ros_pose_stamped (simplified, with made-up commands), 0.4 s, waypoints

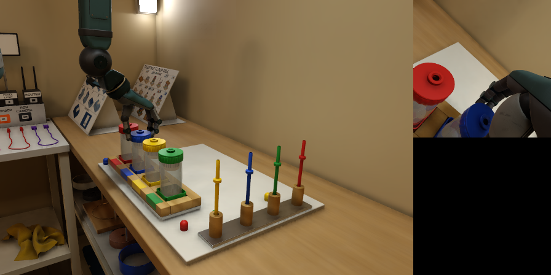R 463 40 153, 1 3 -100, 100 2 1, 50, tips 5 12 124, 22 75 125, 4 79 125. Base. Camera 137 -797 418, 53 80 -30, 84 -55 2
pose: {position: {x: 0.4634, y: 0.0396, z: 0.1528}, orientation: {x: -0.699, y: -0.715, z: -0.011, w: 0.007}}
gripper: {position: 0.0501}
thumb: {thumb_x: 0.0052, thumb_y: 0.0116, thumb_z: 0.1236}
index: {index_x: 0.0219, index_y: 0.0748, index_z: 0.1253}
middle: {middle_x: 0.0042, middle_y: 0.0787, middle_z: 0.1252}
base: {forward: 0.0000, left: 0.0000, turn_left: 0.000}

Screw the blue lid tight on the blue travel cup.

pose: {position: {x: 0.4645, y: 0.0413, z: 0.1528}, orientation: {x: -0.772, y: -0.628, z: -0.075, w: 0.059}}
gripper: {position: 0.0339}
thumb: {thumb_x: 0.0285, thumb_y: 0.0562, thumb_z: 0.1104}
index: {index_x: 0.0198, index_y: 0.0487, index_z: 0.1173}
middle: {middle_x: 0.0044, middle_y: 0.0588, middle_z: 0.1202}
base: {forward: -0.0002, left: 0.0000, turn_left: 0.000}
